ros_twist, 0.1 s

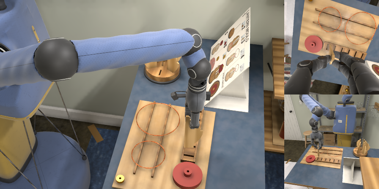R 859 -163 197, 0 0 -100, -26 97 0, 0, tips 0 -12 176, 15 10 178, -15 10 178. Base. Camera 962 -1166 1353, -20 67 -71, 96 27 -1

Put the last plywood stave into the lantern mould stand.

twist: {linear: {x: -0.083, y: 0.153, z: 0.038}, angular: {x: 0.08, y: 0.03, z: 1.49}}
gripper: {position: 0.000}
thumb: {thumb_x: 0.000, thumb_y: 0.000, thumb_z: 0.000}
index: {index_x: 0.000, index_y: 0.000, index_z: 0.000}
middle: {middle_x: 0.000, middle_y: 0.000, middle_z: 0.000}
cmd_vel: {linear: {x: 0.000, y: 0.000}, angular: {z: 0.00}}
